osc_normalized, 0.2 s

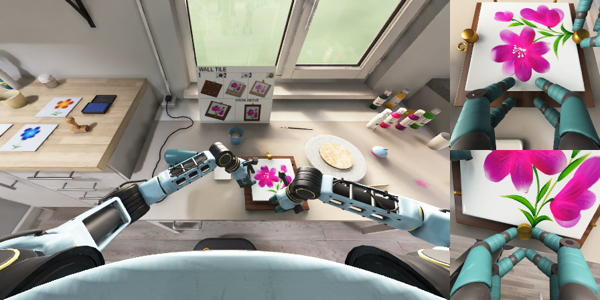R 282 -220 50, 0 1 -100, 23 -97 -1, 18, tips 18 -18 131, 19 17 130, -19 6 127, -19 -6 127. L 404 -109 40, 0 -56 -83, -100 1 0, 30, tips 19 23 131, 19 -23 131, -19 -23 131, -19 23 131. Base. Head 0 55. Camera 123 -1 653, 57 0 -82, 0 -100 0

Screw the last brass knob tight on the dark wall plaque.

[0.000, 0.016, -0.001, 0.001, 0.002, -0.225, 0.94, 0.000, 0.000, 0.000, 0.000, 0.000, 0.000, 0.000, 0.000, 0.000, 0.000, 0.000, 0.000, 0.000, 0.000, 0.000, 0.000, 0.000, 0.000, 0.47, 0.000, 0.000, 0.000, 0.000, 0.000, 0.000, 0.000, 0.000, 0.000, 0.000, 0.000, 0.000, 0.000, 0.000, 0.000, 0.000, 0.000]
